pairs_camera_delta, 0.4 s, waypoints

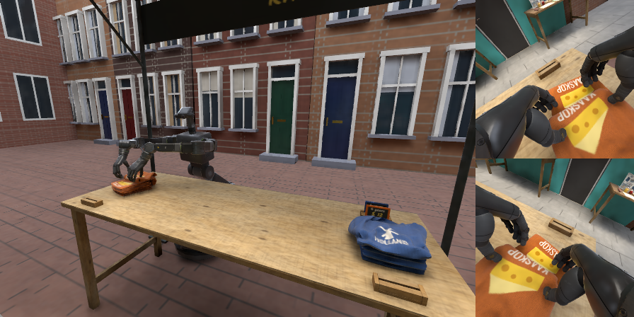R -775 111 1496, 31 93 20, -40 32 -86, 49, tips 15 16 124, 21 79 126, 4 81 125, -13 78 122, -28 80 109. L -674 124 1437, -16 87 46, 60 -29 75, 48, tips 15 -16 125, 21 -78 126, 4 -80 125, -12 -81 122, -27 -84 110. Base. Camera 545, 0 -98 -22

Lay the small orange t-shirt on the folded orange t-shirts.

R: position x=+0 y=+16 z=+3 rotation rx=+0.6 ry=-0.7 rz=-0.4 grip=+1 thumb thumb_x=+0 thumb_y=-2 thumb_z=+0 index index_x=+0 index_y=+1 index_z=+0 middle middle_x=+0 middle_y=-1 middle_z=+0 ring ring_x=+0 ring_y=+2 ring_z=+0 little little_x=+0 little_y=+2 little_z=+0 | L: position x=+1 y=+15 z=+4 rotation rx=+0.5 ry=-0.5 rz=-0.6 grip=+2 thumb thumb_x=+0 thumb_y=+2 thumb_z=+0 index index_x=+0 index_y=-1 index_z=+0 middle middle_x=+0 middle_y=+0 middle_z=+0 ring ring_x=+0 ring_y=-1 ring_z=+0 little little_x=+0 little_y=+2 little_z=-1 | base forward=+0 left=+0 turn_left=+0.0
